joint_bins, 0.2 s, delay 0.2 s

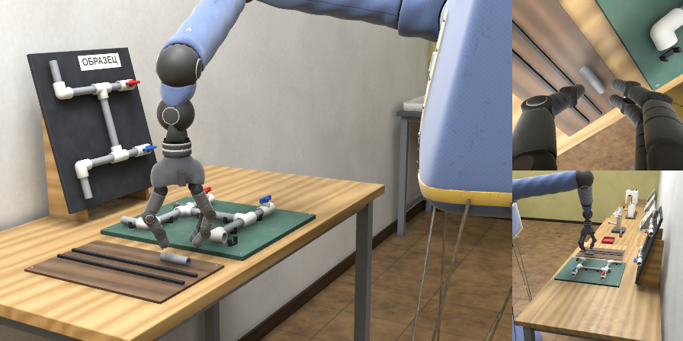R joints 103 8 -117 105 -63 6 -27, 661 105 60, 0 0 -100, -84 -54 0, 44, tips 0 -34 177, 15 33 178, -15 33 178. Torso joints 761. Base. Camera 130 1412 514, 26 -94 -22, -96 -26 -1

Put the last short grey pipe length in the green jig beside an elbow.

130 126 126 130 131 128 115 53 128 131 129 128 125 128 128 125 128 128 128 128 128
